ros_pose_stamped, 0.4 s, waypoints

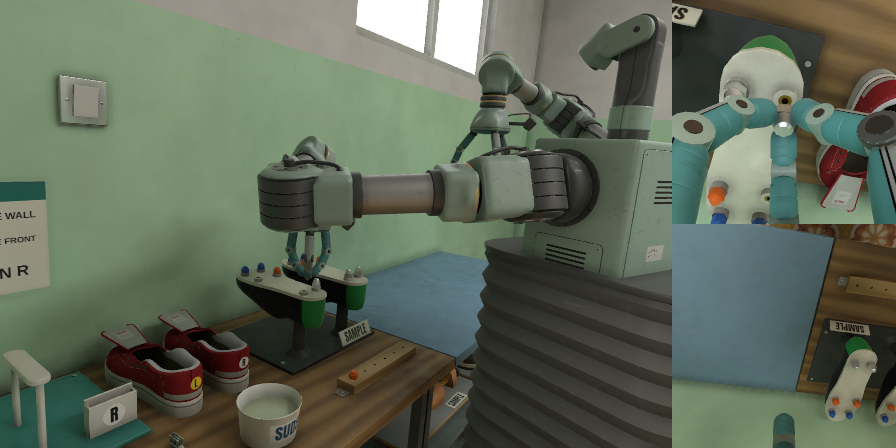R 379 -59 444, 0 0 -100, 0 100 0, 142, tips 0 -82 147, 71 41 147, -71 41 147. L 427 395 214, 0 -1 -100, -89 45 0, 11, tips 0 14 146, 12 -7 146, -12 -7 146. Base. Camera -408 834 483, 84 -51 -17, -50 -86 6
right_pose: {position: {x: 0.3791, y: -0.0586, z: 0.4436}, orientation: {x: 0.000, y: -1.000, z: 0.001, w: 0.001}}
right_gripper: {position: 0.1421}
right_thumb: {thumb_x: 0.0000, thumb_y: -0.0818, thumb_z: 0.1467}
right_index: {index_x: 0.0707, index_y: 0.0408, index_z: 0.1467}
right_middle: {middle_x: -0.0707, middle_y: 0.0408, middle_z: 0.1467}
left_pose: {position: {x: 0.4266, y: 0.3950, z: 0.2144}, orientation: {x: 0.525, y: -0.851, z: 0.003, w: 0.004}}
left_gripper: {position: 0.0115}
left_thumb: {thumb_x: 0.0000, thumb_y: 0.0139, thumb_z: 0.1460}
left_index: {index_x: 0.0120, index_y: -0.0067, index_z: 0.1461}
left_middle: {middle_x: -0.0116, middle_y: -0.0069, middle_z: 0.1463}
base: {forward: 0.0000, left: 0.0000, turn_left: 0.000}

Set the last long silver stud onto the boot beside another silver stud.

right_pose: {position: {x: 0.3789, y: -0.0588, z: 0.4438}, orientation: {x: 0.000, y: -1.000, z: 0.000, w: 0.001}}
left_pose: {position: {x: 0.4319, y: 0.3993, z: 0.2142}, orientation: {x: 0.566, y: -0.824, z: 0.003, w: 0.001}}
left_gripper: {position: 0.0000}
left_thumb: {thumb_x: 0.0000, thumb_y: 0.0057, thumb_z: 0.1420}
left_index: {index_x: 0.0023, index_y: -0.0013, index_z: 0.1410}
left_middle: {middle_x: -0.0016, middle_y: 0.0001, middle_z: 0.1403}
base: {forward: 0.0001, left: 0.0000, turn_left: 0.000}
